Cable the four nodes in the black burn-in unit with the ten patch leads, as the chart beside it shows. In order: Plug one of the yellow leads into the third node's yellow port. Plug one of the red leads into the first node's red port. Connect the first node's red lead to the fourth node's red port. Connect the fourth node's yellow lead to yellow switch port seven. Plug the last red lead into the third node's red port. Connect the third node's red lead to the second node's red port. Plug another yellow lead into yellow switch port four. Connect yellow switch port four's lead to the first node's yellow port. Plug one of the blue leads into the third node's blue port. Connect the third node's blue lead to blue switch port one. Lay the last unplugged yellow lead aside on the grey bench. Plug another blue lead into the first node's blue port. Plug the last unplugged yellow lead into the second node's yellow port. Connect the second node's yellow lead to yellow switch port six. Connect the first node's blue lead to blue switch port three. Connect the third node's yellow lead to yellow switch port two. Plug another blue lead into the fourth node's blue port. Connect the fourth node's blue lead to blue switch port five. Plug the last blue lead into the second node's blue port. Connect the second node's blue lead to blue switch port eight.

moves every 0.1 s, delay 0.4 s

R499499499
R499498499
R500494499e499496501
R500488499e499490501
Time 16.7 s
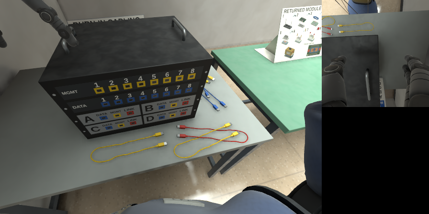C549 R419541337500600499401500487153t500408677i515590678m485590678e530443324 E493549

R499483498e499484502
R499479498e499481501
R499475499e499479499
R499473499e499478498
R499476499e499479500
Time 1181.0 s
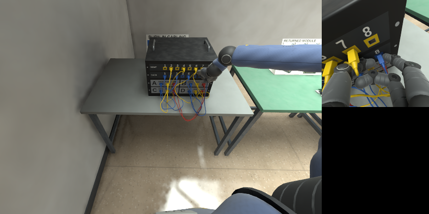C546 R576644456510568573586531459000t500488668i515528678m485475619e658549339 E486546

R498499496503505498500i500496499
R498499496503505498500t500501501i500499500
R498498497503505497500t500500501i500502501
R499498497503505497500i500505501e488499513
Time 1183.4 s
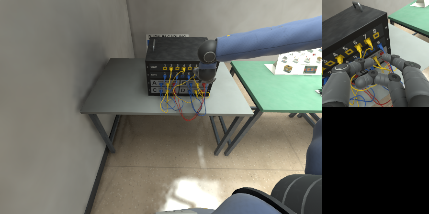C546 R564625433523561576580533449000t500485669i515527678m485475619e641526352 E486546

R495508513
R498509508
R500509506
R500505503
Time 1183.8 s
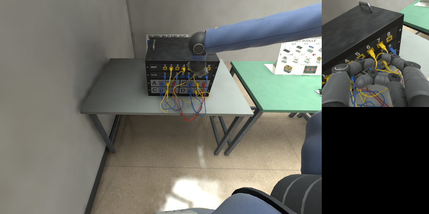C546 R557624445524561575579532448000t500485669i515527678m485475619e632525358 E486546

hold
hold
hold
hold
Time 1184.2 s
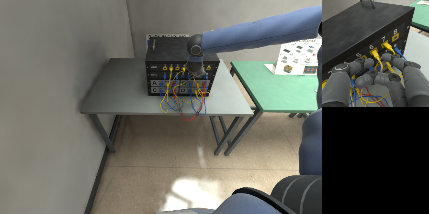C546 R556629451524561575579532448000t500485669i515527678m485475619e630528360 E486546

Rt500513498i500490500
Rt500517496i500481493
Rt500514497i500481493
Ri500482492
Rt500510494i500482492
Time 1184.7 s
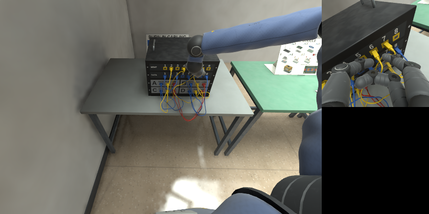C546 R556629451524561576579533449000t500485669i515527678m485475619e630528360 E486546

Rt500512492
Rt500514492
Rt500515491
Rt500516490
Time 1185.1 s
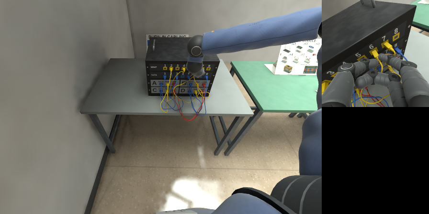C546 R556629451524561576579533449000t500496668i515516675m485475619e630528360 E486546

Rt500516490
hold
R498499499t500496503
hold
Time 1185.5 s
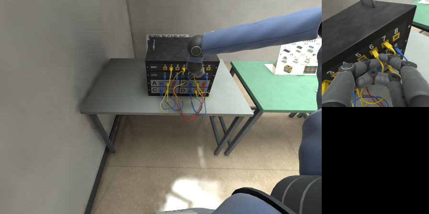C546 R556629451524561576579533449000t500499667i515517676m485475619e630528360 E486546

hold
Rt500498498
Rt500488507i500509499
Rt500484505
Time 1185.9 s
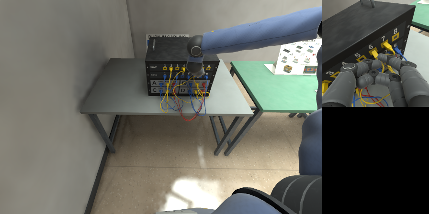C546 R556629451524561575579533448000t500503664i515514674m485476619e630528360 E486546

Rt500485504i500512501
Rt500486502i500513504
Rt500496500i500506504
Rt500501500i500501503
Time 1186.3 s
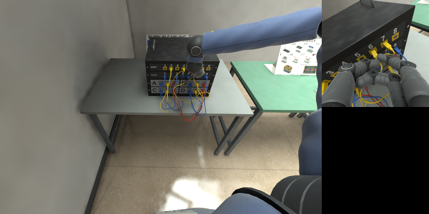C546 R556629451524561575579533448000t500497666i515514673m485475619e630528361 E486546

Rt500504499
Rt500504499i500498501
hold
hold
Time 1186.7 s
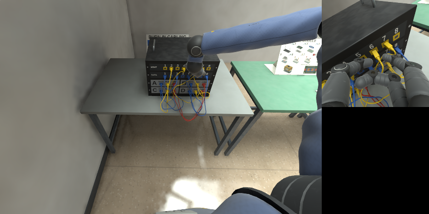C546 R556629451524561576579533449000t500482670i515527677m485475619e630528360 E486546

R499499500i500499500
R499499502
hold
hold
hold
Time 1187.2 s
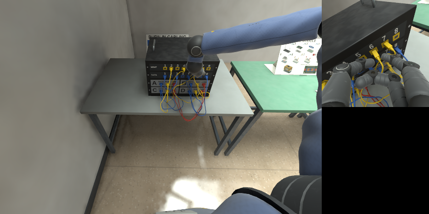C546 R556629451524561576579533449000t500487669i515525678m485475619e630528360 E486546

hold
Rt500513497i500490500
Rt500514496i500482493
Rt500512497i500482493
Rt500510495i500482492
Rt500515491i500482492
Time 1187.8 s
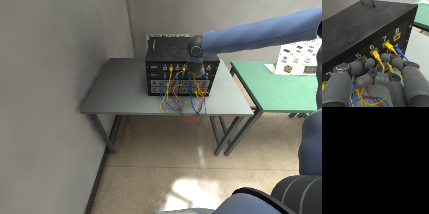C546 R556630452524561576579533449000t500487669i515525678m485475619e630528360 E486546

Rt500518490
Rt500520488
Rt500520488
Rt500519488
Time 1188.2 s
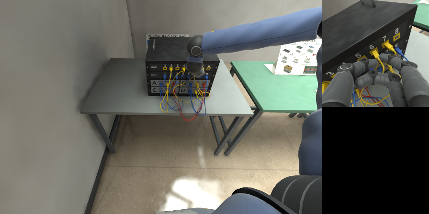C546 R556629452524561576579533449000t500495668i515519677m485475619e630528360 E486546

hold
hold
R499498500
R498498502
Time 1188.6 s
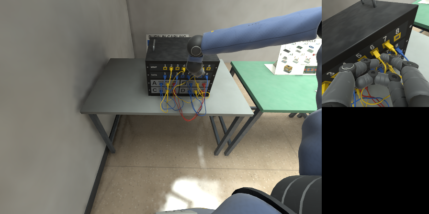C546 R556629452524561576579533449000t500499668i515522677m485475619e630528360 E486546

R499498502
R499498502
hold
hold
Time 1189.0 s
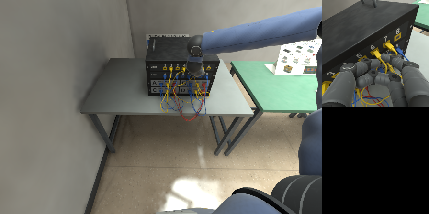C546 R555629452524561576579533449000t500501667i515524677m485476619e630528360 E486546

R499499502
R499499503
hold
R499498503
hold
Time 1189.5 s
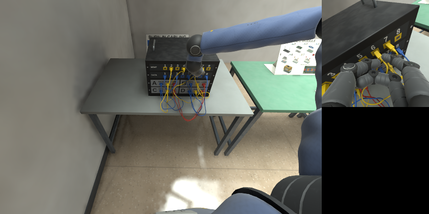C546 R555629453524561575579533448000t500502667i515525677m485476620e629528361 E486546

hold
R499499500t500497498
R498499497t500492500
Rt500490501
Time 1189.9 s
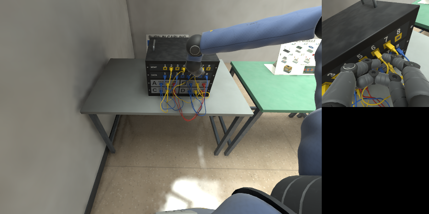C546 R555629453524561575579532448000t500503666i515526677m485476620e629528362 E486546

Rt500495499
Rt500502496
R496497500t500508496
Rt500492502i500508500
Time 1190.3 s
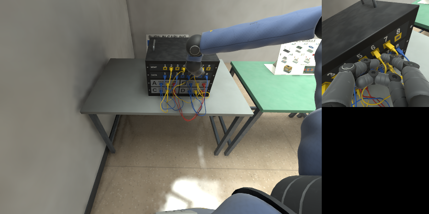C546 R555629453524561575579533448000t500499667i515523677m485476619e629528362 E486546

Rt500486502i500513501
Rt500487502i500514502
Rt500494502i500517503
Rt500501501i500505502
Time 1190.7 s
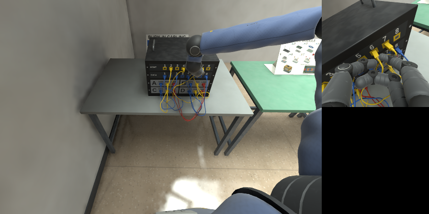C546 R555630452524561575579533448000t500494666i515518675m485475619e629528361 E486546

Rt500503501i500496501
Rt500503500i500491500
Ri500492500
Rt500501500
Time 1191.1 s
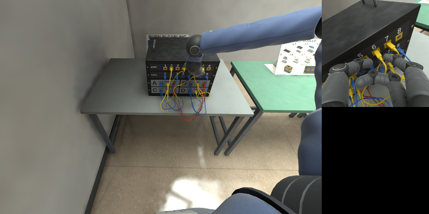C546 R555629453524561575579533448000t500482668i515531677m485475619e629528361 E486546

hold
hold
R499493491
R499487482
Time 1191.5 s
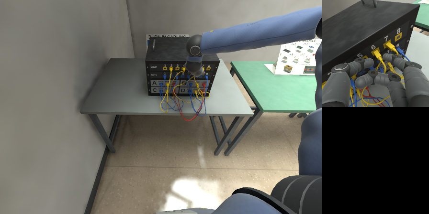C546 R555629452524561576579533449000t500484669i515529678m485475619e629528361 E486546

R498481471e505489494
R497478463500500500500e505486493
R494478458498499502500e507487491
R489480457497499503500
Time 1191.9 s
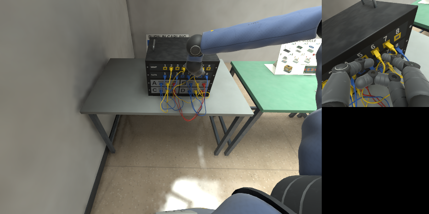C546 R555628450524561576579533449000t500485669i515527678m485475619e630528360 E486546

R482481460494497506500
R477483465492496509500
R480486474492496508500e515489485
R484490482494497506500e509483487
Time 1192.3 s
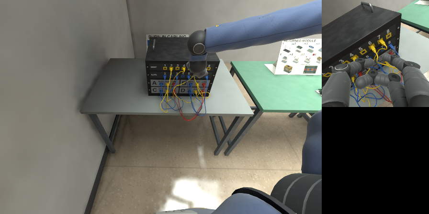C546 R554620435521562575579534449000t500485669i515527678m485475619e632522357 E486546

R489493491497498504500e506490491
hold
hold
hold
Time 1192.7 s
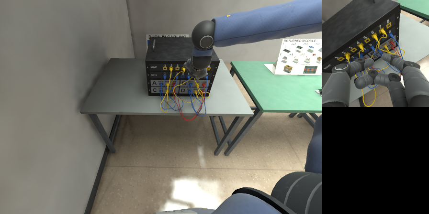C546 R545614422510571570578538450000t500485669i515527678m485475619e636517353 E486546

hold
hold
R499498497
hold
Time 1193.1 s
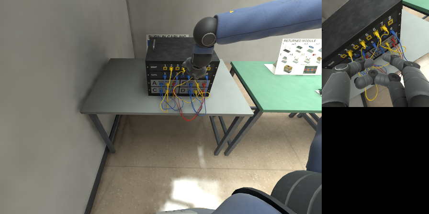C546 R544613421508572569578539450000t500485669i515527678m485475619e637513351 E486546

hold
hold
R507496496499501501500
R517492494498502502500
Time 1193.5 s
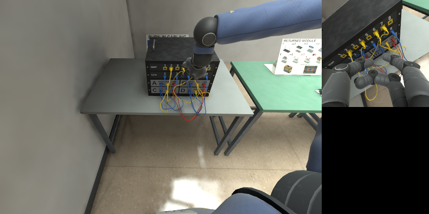C546 R544613421508572569578539450000t500485669i515527678m485475619e637514351 E486546

R529487490497504504500
R537484488497505505500
R542482487497505506500e549517455
R544482487496505507500e548520451
R544482486496506507500e545524451
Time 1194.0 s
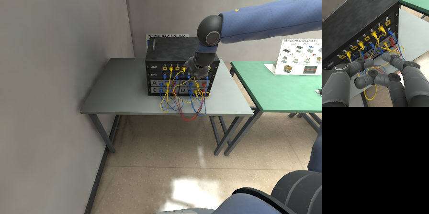C546 R548612419508573567576539449000t500485669i515527678m485475619e642515347 E486546

R544482486497506507500e542528450
R544482487497506507500e539531450
R545482487497506507500e534534452
R546482486497506507500e530534452
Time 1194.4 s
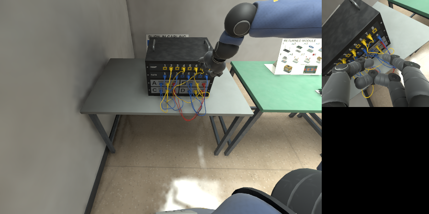C546 R565605415505577563569543442000t500485669i515527678m485475619e661521330 E486546

R542483487498505506500
R526488491499503504500
R510494496
R502497499500501500500
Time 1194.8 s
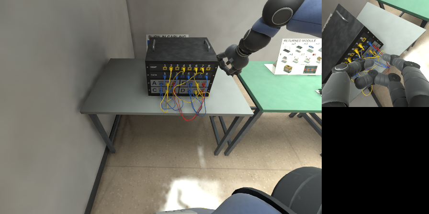C546 R584598410502580559558548434000t500485669i515527678m485475619e677533309 E486546

R502497498
R503497497500501500500
R504496497
R503496497500501501500
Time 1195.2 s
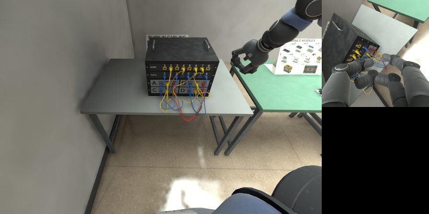C546 R596594407499582558552550431000t500485669i515527678m485475619e682542298 E486546

R503497497
R503497498
R503497498500501500500
R503497497500501501500
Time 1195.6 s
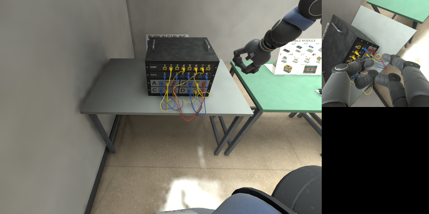C546 R598593406499582558551550430000t500485669i515527678m485475619e684543296 E486546

R503497497
R504497497
R503496498500501500500
R503496498
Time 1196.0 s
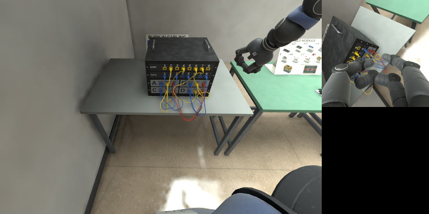C546 R599593406499582558550551429000t500485669i515527678m485475619e684544295 E486546

R502497497500500501500
R503497497500500501500
R504496497
R504496497500501500500
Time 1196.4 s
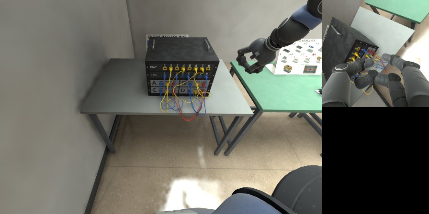C546 R601592405498582558548551429000t500485669i515527678m485475619e685545293 E486546

R503497497500501501500
R502497498
R502497498e502504494
R502498498e502504495
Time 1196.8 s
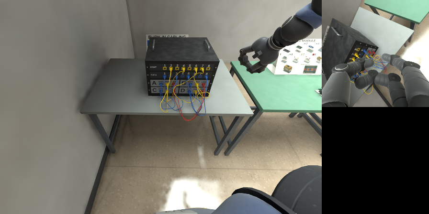C546 R603591404498582558548551429000t500485669i515527678m485475619e685547292 E486546

R501498498500501501500e501505495
R501498498e501506495
R501497498e501505496
Re501505496
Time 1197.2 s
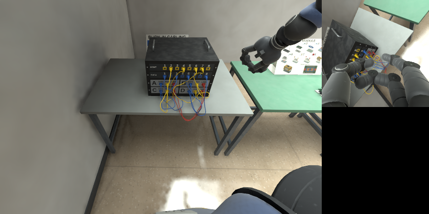C546 R605591404497582557547552428000t500485669i515527678m485475619e686548290 E486546

R500498498e501504497
Re501503497
Re501502497
Re501504497
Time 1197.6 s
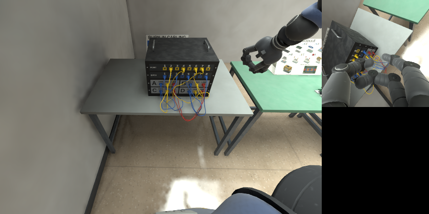C546 R606591404497582557545552428000t500485669i515527678m485475619e686549290 E486546

Re501504497
Re501504497
Re501502498
Re501503497
Re501502498
Re502504498
Re500503497
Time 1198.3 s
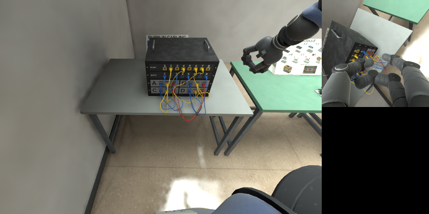C546 R606591404497582557545552428000t500485669i515527678m485475619e686549290 E486546

Re501503498
R499497499500500500500e501503497
Re501503497
hold
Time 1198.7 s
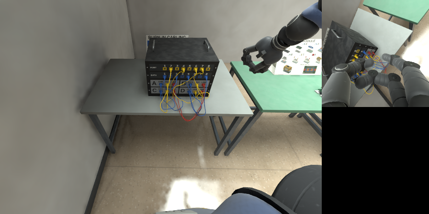C546 R606591404497582557545552428000t500485669i515527678m485475619e686549290 E486546

hold
hold
hold
hold
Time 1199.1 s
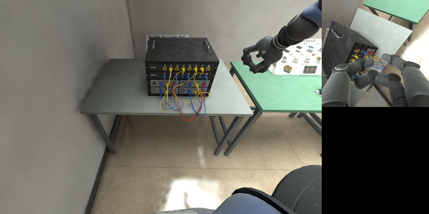C546 R606591404497582557545552428000t500485669i515527678m485475619e686549290 E486546

hold
hold
hold
hold
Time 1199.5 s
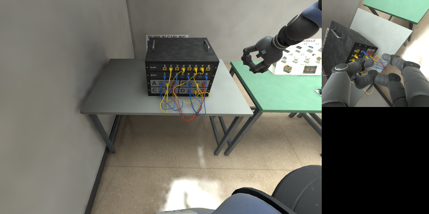C546 R606591404497582557545552428000t500485669i515527678m485475619e686549290 E486546

hold
hold
hold
hold
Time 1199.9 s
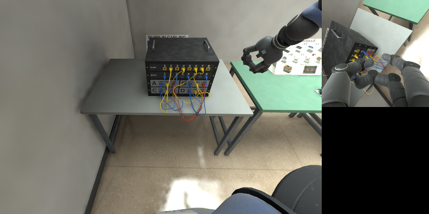C546 R606591404497582557545552428000t500485669i515527678m485475619e686549290 E486546

done
